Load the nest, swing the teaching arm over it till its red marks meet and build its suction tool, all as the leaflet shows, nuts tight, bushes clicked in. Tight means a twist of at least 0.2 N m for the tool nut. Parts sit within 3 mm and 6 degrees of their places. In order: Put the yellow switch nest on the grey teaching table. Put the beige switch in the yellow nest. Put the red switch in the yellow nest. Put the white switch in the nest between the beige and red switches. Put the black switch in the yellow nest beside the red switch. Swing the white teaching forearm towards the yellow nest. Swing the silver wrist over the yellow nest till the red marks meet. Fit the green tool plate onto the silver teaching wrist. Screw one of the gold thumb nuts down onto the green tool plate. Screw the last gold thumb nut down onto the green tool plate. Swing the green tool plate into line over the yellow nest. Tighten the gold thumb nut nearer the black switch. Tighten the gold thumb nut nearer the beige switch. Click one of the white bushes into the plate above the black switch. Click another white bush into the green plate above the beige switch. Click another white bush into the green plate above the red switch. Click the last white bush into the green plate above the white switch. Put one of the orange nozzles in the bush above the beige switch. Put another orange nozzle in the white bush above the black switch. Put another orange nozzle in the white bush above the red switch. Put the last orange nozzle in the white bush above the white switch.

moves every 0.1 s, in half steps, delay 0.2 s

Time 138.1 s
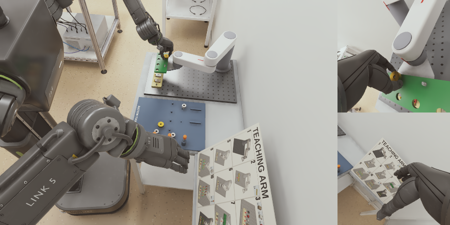C555 R497615297501600500600499506081t513490603i518589604m503590605r489590602l476588586e422584241 L499675453497600499416497446009t514475604i512443605m505463556r492466551l482467546e435589486

L501496507500566492500t500499500i500499500m500500501r500500501l500500501
Re501496501 L500496506500494494500t500501500l500500501e486520505
L500496503500426497500i500498500
L499496501500378497500
L499496499502354496500i500499500e586510465
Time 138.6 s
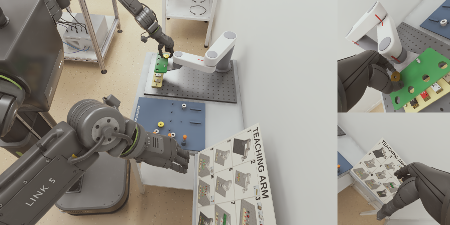C555 R497615297501600500600499506081t513490603i518589604m503590605r489590602l476588586e422583241 L499675453498600500401498512012t515478604i513443605m505463555r492466550l482467545e420597493

L499496499503352494500i499500500
Re501498501 L499496496503362497500i500501500e619472436
L500496497504370499500i500501500e631430414
L501494501506366500500t500500499e637400389
L500492506507360502500t499499500i501500500m500500507r500500505l500501504e626400374
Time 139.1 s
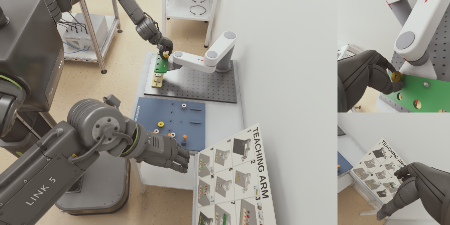C555 R497615297501600500600499506081t513490603i518589604m503590605r489590602l476588586e422583241 L499675454499600498424498435014t513478604i512441605m505463556r492466551l482467546e434599487

L498494507506394500500t499498500i500503500m500500506r500500504e587430400
L496496504506448500500t500493499i501508499m500500503r500500501l500500502
L496496504504524499500t501489497i501512497m500500497r500500497l501499498
L494498503501588499500m500500497
L496498501500630500500t501488497m500500497e430498569
